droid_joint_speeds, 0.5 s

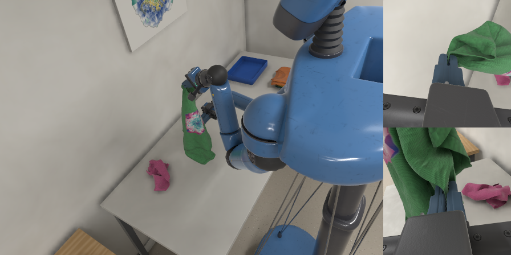R joints 16 25 59 79 -95 -96, 601 -140 1088, 17 97 -18, 98 -18 0, 6. L joints -39 34 124 -23 -100 -71, 569 -71 1394, 84 -20 -50, -52 -5 -85, 2. Torso joints 842. Base. Camera -109 700 2086, 50 -54 -68, -82 -55 -16

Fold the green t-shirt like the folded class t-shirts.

[0.26, -0.13, 0.66, 0.03, -0.05, 0.53, 1.00, 0.06, -0.02, -0.01, 0.05, 0.04, -0.01, 1.00, 0.000, 0.000, 0.000, 0.000]
